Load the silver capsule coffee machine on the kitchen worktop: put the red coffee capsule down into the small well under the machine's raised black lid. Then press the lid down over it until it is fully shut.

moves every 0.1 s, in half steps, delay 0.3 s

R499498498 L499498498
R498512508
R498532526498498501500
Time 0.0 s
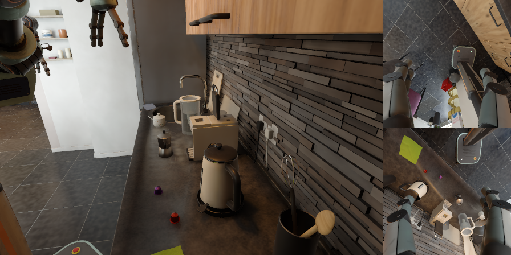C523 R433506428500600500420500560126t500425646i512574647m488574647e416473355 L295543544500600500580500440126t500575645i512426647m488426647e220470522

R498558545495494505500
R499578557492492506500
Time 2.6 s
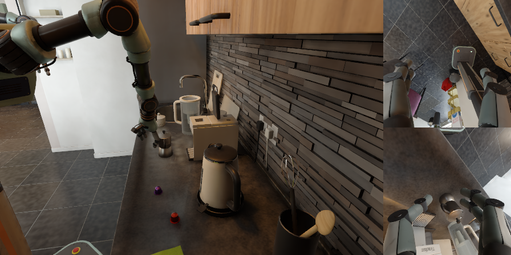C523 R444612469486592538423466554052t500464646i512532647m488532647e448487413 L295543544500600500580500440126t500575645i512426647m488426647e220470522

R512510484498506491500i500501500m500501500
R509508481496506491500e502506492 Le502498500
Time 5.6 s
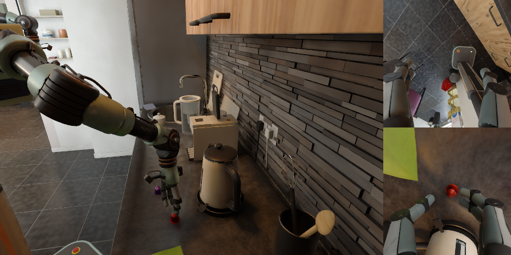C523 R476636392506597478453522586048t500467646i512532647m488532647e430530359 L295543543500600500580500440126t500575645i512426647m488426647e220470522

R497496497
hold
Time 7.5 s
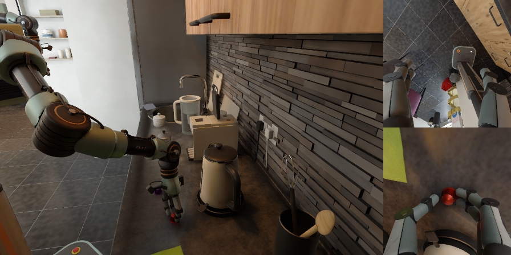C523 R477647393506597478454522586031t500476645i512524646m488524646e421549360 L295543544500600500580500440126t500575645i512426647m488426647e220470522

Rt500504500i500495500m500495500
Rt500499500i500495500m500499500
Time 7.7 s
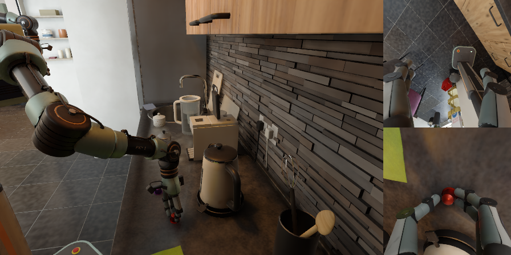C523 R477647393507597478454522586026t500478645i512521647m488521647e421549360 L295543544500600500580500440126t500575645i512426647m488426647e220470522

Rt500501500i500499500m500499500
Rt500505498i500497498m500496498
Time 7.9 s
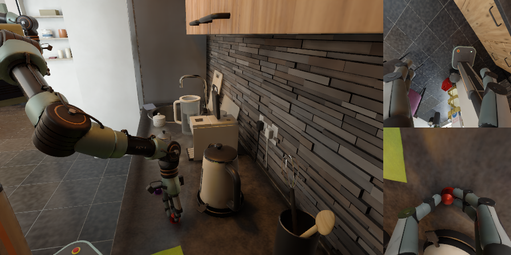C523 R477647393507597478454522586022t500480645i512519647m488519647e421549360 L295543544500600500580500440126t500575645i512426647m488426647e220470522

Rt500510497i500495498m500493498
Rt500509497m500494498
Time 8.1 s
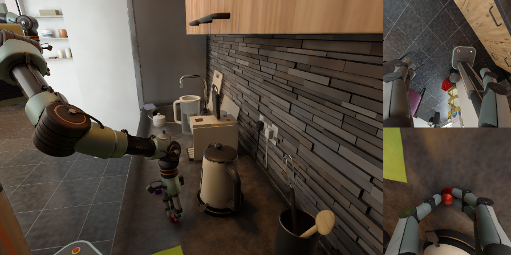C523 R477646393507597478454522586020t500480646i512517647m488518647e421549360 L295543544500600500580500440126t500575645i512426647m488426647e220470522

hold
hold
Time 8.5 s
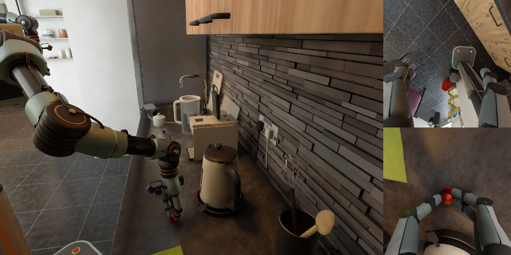C523 R477646393507597478454522586018t500482645i512516646m488517647e421549360 L295543544500600500580500440126t500575645i512426647m488426647e220470522

R502432542501482496500
R504426569499476494500
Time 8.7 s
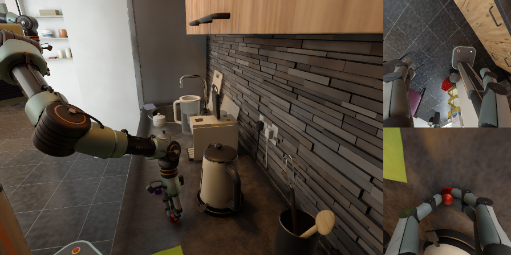C523 R477646393507597478454522586018t500482645i512516646m488517647e421549360 L295543544500600500580500440126t500575645i512426647m488426647e220470522

R506428586500474492500
R508430595500472492500
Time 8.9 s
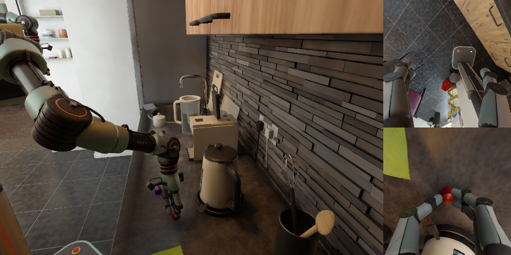C523 R478642394508597479451523584016t500483645i512516646m488516646e424543359 L295543544500600500580500440126t500575645i512426647m488426647e220470522

R508434595500470492500t500506498i500494498m500494498
R507434592498470491500t500507497
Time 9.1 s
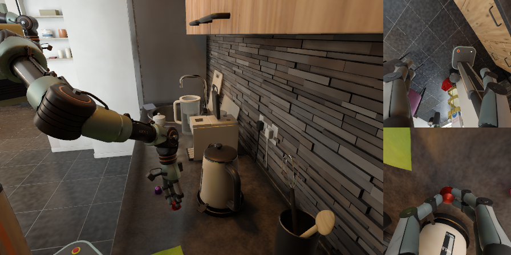C523 R478635400512597479445524580016t500483645i512516646m488516646e427538359 L295543543500600500580500440126t500575645i512426647m488426647e220470522

R507434590498472491500t500508497i500493498m500493498
R509434593498472491500i500493497
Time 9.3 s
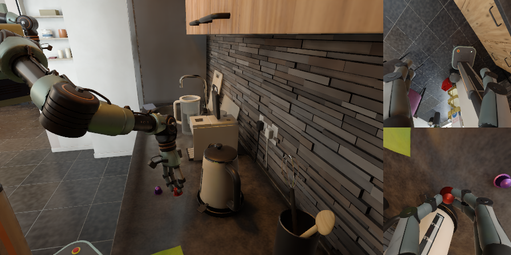C523 R479629408516597480440525576016t500483645i512516646m488516646e428539361 L295543544500600500580500440126t500575645i512426647m488426647e220470522

R508434595500470492500t500508497
R507436592500470492500
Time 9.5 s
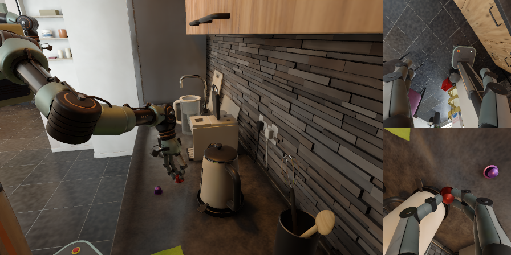C523 R480621420522596482431528567016t500483645i512515646m488516646e428545364 L295543544500600500580500440126t500575645i512426647m488426647e220470522

R507436590498470489500
R509434593498470489500
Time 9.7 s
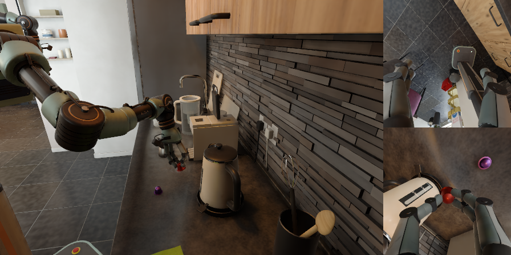C523 R481616427525595484427530562015t500483645i512515646m488516646e427553370 L295543543500600500580500440126t500575645i512426647m488426647e220470522

R510436595498470491500
R512440597497470493500
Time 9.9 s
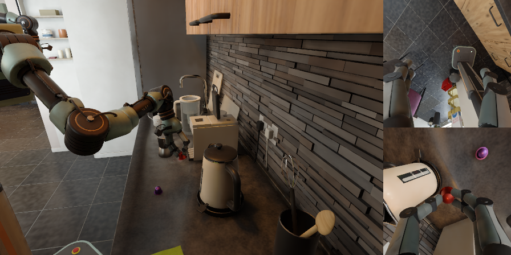C523 R483608439530595487421532551015t500483645i512515646m488516646e426560378 L295543544500600500580500440126t500575645i512426647m488426647e220470522

R514448598497470495500
R520456599496468499500
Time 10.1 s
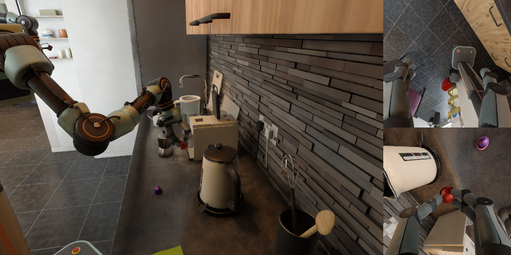C523 R483603446534594489418535545015t500483645i512515646m488516646e425566388 L295543544500600500580500440126t500575645i512426647m488426647e220470522

R527468603495466505500
R531480604492466508500
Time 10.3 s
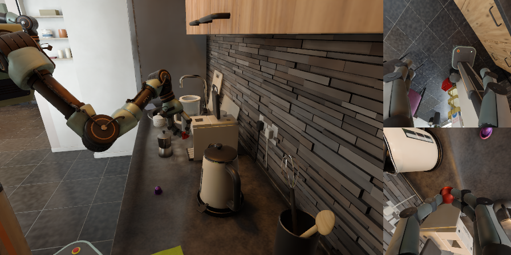C523 R485595459538592493413538533015t500483645i512515646m488516646e425570400 L295543544500600500580500440126t500575645i512426647m488426647e220470522

R535492605491466510500
R536502599491468512500
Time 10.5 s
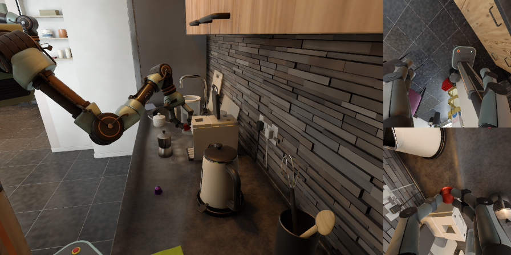C523 R487590470538592496410538523015t500483645i512515646m488516646e424571413 L295543544500600500580500440126t500575645i512426647m488426647e220470522

R537508587492472515500
R535512568495478513500
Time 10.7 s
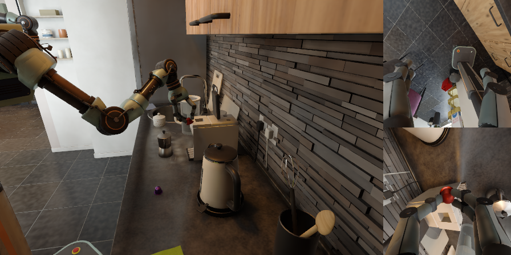C523 R490588481535594498407535511015t500483645i512515646m488516646e424569427 L295543544500600500580500440126t500575645i512426647m488426647e220470522

R530512548497484512500
R523512532498490508500
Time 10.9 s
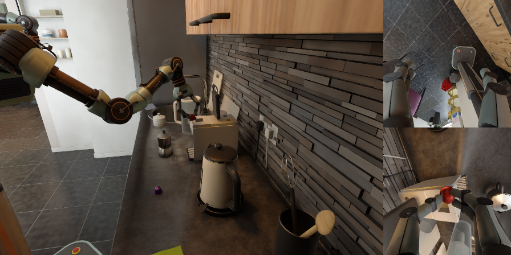C523 R494588491531595498405531498015t500483645i512515646m488516646e425563439 L295543544500600500580500440126t500575645i512426647m488426647e220470522

R513508513499496504500
R504502501
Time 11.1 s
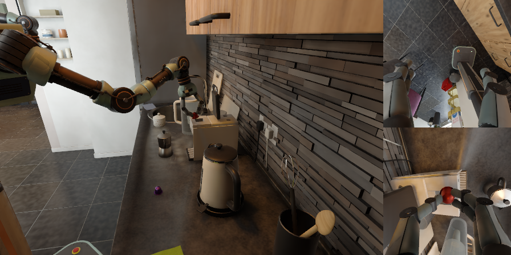C523 R498590499526597498404526490015t500483645i512515646m488516646e427555447 L295543544500600500580500440126t500575645i512426647m488426647e219470522

hold
hold
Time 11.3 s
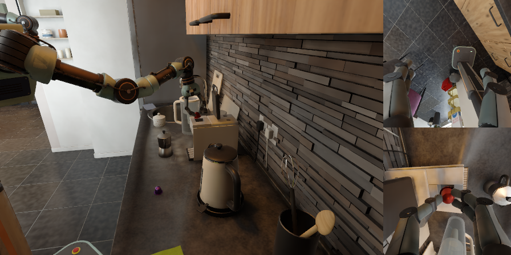C523 R500591504522597498404522485015t500483645i512515646m488516646e429548452 L295543544500600500580500440126t500575645i512426647m488426647e219471522

hold
hold
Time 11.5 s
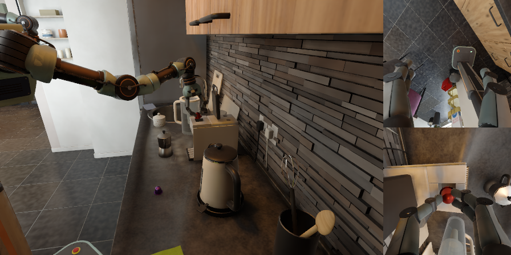C523 R501592504522598498403521485015t500483645i512515646m488516646e429547453 L295543544500600500580500440126t500575645i512426647m488426647e219471522

R501500496
hold
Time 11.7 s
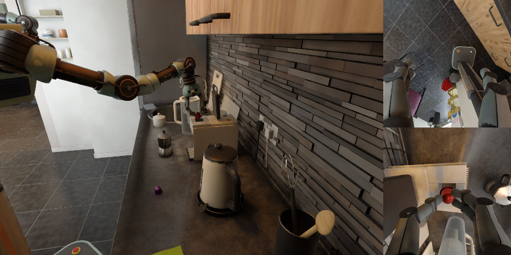C523 R501591504522597498404522485015t500483645i512515646m488516646e429547453 L295543544500600500580500440126t500575645i512426647m488426647e219471522

R499498496
hold
hold
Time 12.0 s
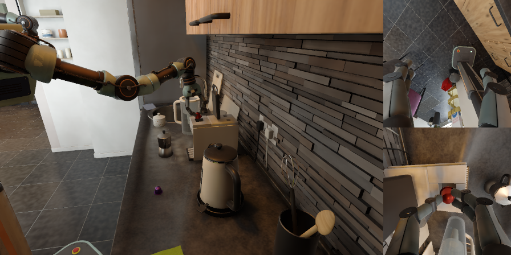C523 R501592504522597498404522485015t500483645i512515646m488516646e429547452 L295543544500600500580500440126t500575645i512426647m488426647e219470522

hold
R505504497
R511510498
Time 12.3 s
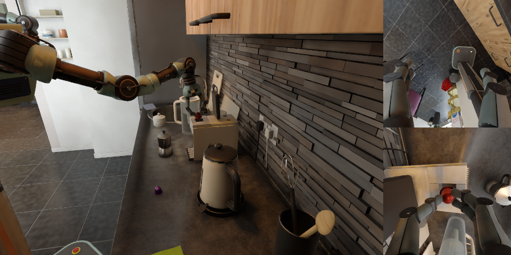C523 R501592504522597498404522485015t500483645i512515646m488516646e429547452 L295543544500600500580500440126t500575645i512426647m488426647e219470522

R509512498
R503510497
R499512496
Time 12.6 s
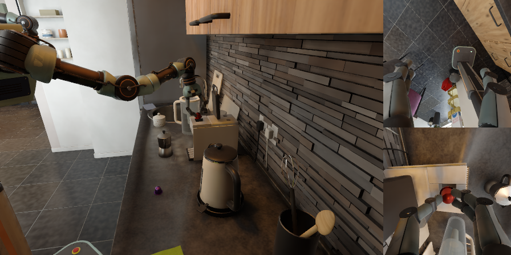C523 R501592504522597498404522485015t500483645i512515646m488516646e429547452 L295543544500600500580500440126t500575645i512426647m488426647e219470522

R499512498
R497512497
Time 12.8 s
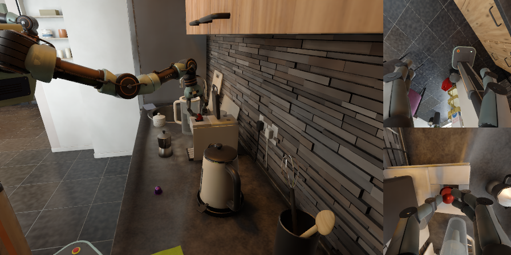C523 R502593504522597498404522485015t500483645i512515646m488516646e430545453 L295543544500600500580500440126t500575645i512426647m488426647e219471522

R499510498
hold
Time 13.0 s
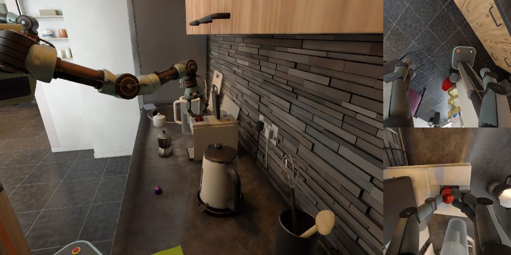C523 R503595504522597498404522485015t500483645i512515646m488516646e430546453 L295543544500600500580500440126t500575645i512426647m488426647e219471522

R499500498t500506498i500495499m500494498
Rt500502499i500498499m500498499
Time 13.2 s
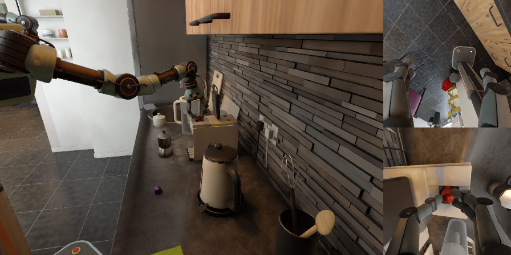C523 R503596504522597498404522485015t500483645i512515646m488516646e430546453 L295543544500600500580500440126t500575645i512426647m488426647e219471522

Rt500499500i500501500m500501500
Rt500498500i500502500m500502500
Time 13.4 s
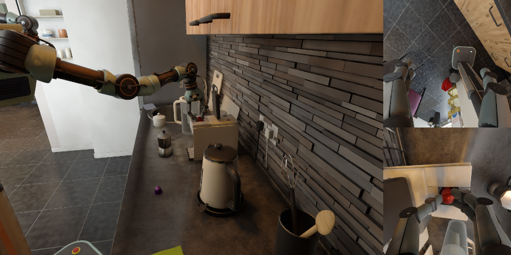C523 R503597504522597498404522485015t500483645i512515646m488516646e430546453 L295543544500600500580500440126t500575645i512426647m488426647e219471522

Rt500497500i500503500m500504500
Rt500496500i500504500m500505500
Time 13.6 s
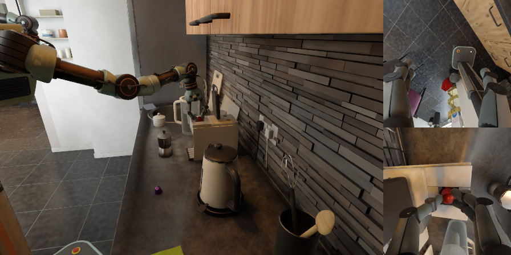C523 R503597504522597498404522485015t500483645i512515646m488516646e429546453 L295543544500600500580500440126t500575645i512426647m488426647e219471522

Rt500496500i500505500m500507500
hold
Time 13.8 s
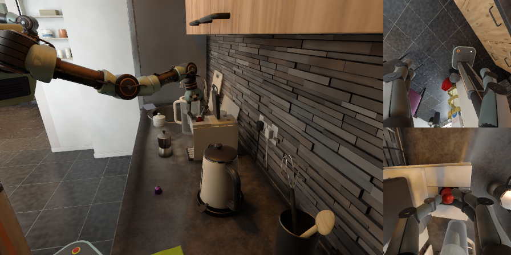C523 R503597504522597498404522485018t500481645i512517646m488517646e429546453 L295543544500600500580500440126t500575645i512426647m488426647e219471522

Ri500503500m500507501
hold
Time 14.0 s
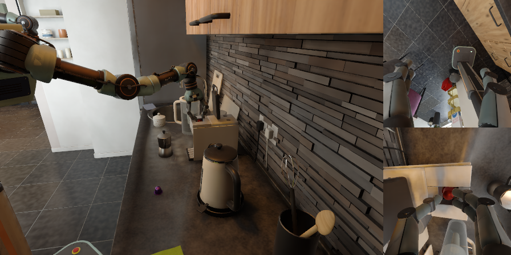C523 R503597504522597498404522485022t500479645i512518646m488518646e429546453 L295543544500600500580500440126t500575645i512426647m488426647e219471522

Rm500506501
Rm500506502
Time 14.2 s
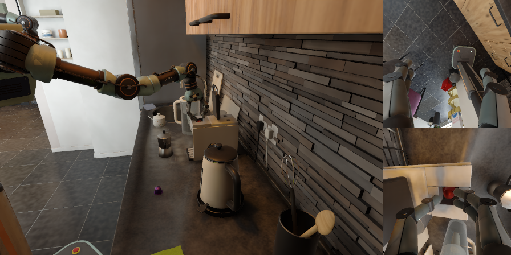C523 R503597504522597498404522485026t500477645i512521646m488520646e429546453 L295543544500600500580500440126t500575645i512426647m488426647e219471522

Rt500499500m500507502
hold
Rm500507502
R497496497500500498500t500498500i500503500m500509502
R495478497502500490500m500510502
R491456496504500482500t500495500i500505500m500513501
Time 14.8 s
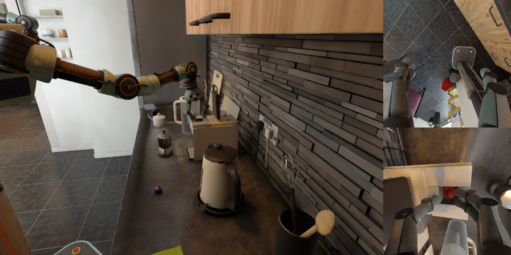C523 R503597504522597498404522485029t500476645i512522646m488522646e430546453 L295543544500600500580500440126t500575645i512426647m488426647e219471522

R486440497506498473500t500488501i500512501m500515500
R486436497508498465500t500480500i500519500m500516499
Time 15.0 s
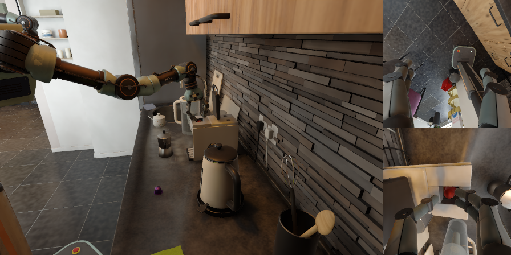C523 R503596504523597498404523485032t500475645i512524646m488524647e429546453 L295543544500600500580500440126t500575645i512426647m488426647e219471522

R487440495507498461500t500482500i500518500
R491440496507500461500
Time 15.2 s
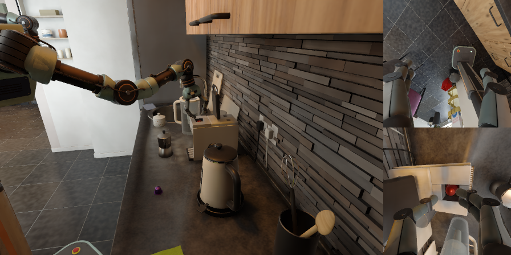C523 R502591504530595500406530486040t500472645i512526646m488532647e428551451 L295543544500600500580500440126t500575645i512426647m488426647e219471522

R495440497509500461500m500502500
R502436499509498461500
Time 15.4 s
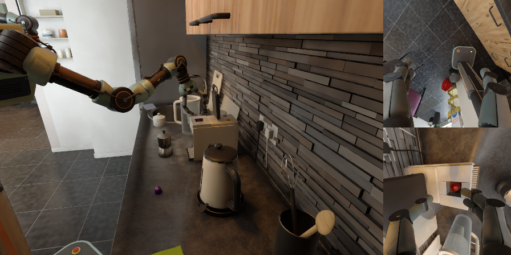C523 R501585504543590503411543486062t500460646i512538647m488542647e425557448 L295543544500600500580500440126t500575645i512426647m488426647e219471522

R516428500507498461500
R532422504507500463500
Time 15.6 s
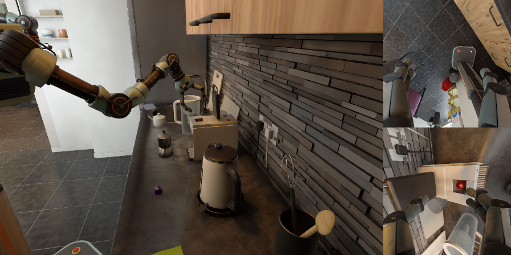C523 R500578504555583506418555487075t500454645i512545647m488546647e421562446 L295543544500600500580500440126t500575645i512426647m488426647e219470522

R556438507506500473500
R574462509504500482500
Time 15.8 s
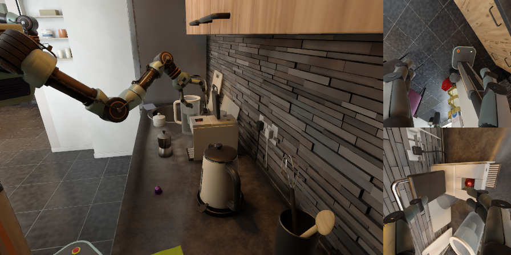C523 R501572504566575509426566488076t500453645i512546647m488546647e419566444 L295543544500600500580500440126t500575645i512426647m488426647e220470522

R572504507
R556538505
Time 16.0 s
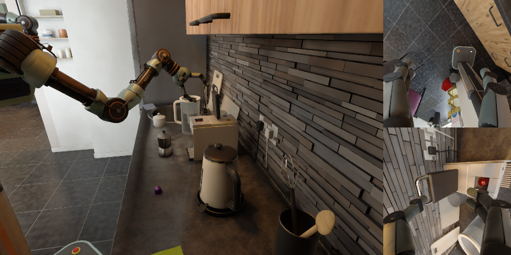C523 R505564504575566511435576490076t500453645i512546646m488546647e418566445 L295543544500600500580500440126t500575645i512426647m488426647e220470522

R523554499500498502500
R489550495501498506500
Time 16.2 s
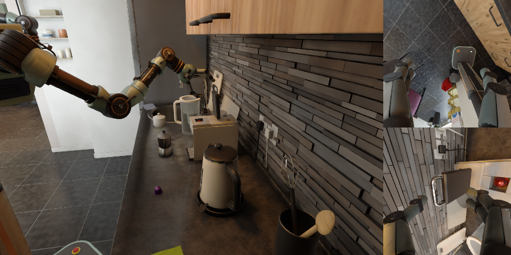C523 R513561506578562511439578491076t500453645i512546646m488546647e421563446 L295543544500600500580500440126t500575645i512426647m488426647e220470522

R459536490500500510500
R441526488498500516500t500502500
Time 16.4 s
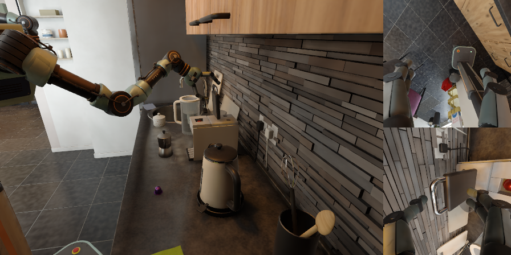C523 R519566506578562511439578491076t500453645i512546646m488546647e423560446 L295543544500600500580500440126t500575645i512426647m488426647e219470522

R433524488497500520500
R429526489496500524500t500503500
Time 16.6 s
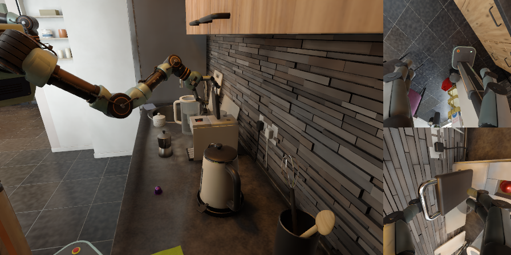C523 R517570506576564512437577491078t500450645i512546646m488546647e423562445 L295543544500600500580500440126t500575645i512426647m488426647e219471522

R427534489495500528500
R427538487495500530500t500502501
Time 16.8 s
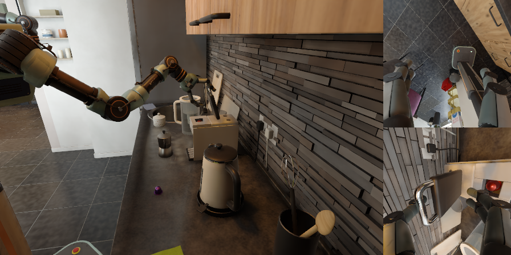C523 R510573505572568511433573490077t500452645i512546646m488546647e421565444 L295543544500600500580500440126t500575645i512426647m488426647e219471522

R433548486495500532500
R441554488494500534500
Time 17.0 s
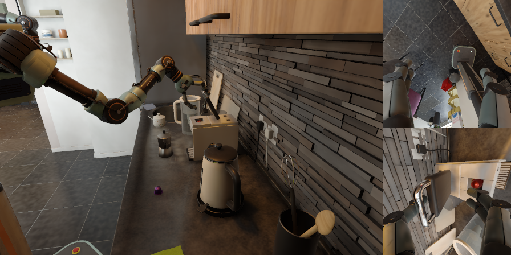C523 R503576504566574510427567489076t500452645i512546646m488546647e418567443 L295543544500600500580500440126t500575645i512426647m488426647e219470522

R455554491495500532500
R469552493495500528500t500501500
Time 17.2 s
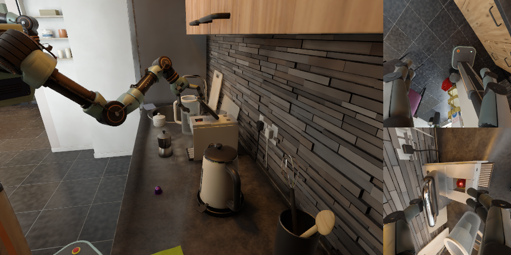C523 R497579503560579509422561488076t500453645i512546646m488546647e417569443 L295543544500600500580500440126t500575645i512426647m488426647e220470522

R481544493497502520500
R489536495498502516500
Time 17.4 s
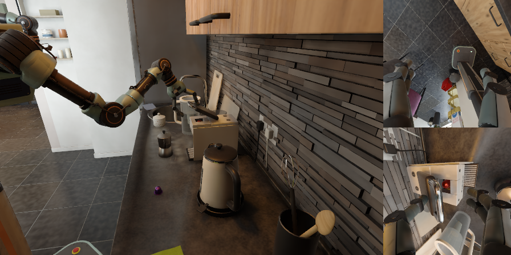C523 R490585502551586508415551487075t500453646i512546646m488546647e416570442 L295543544500600500580500440126t500575645i512426647m488426647e220470522

R493526496500500510500
R497516497501500506500t500499500
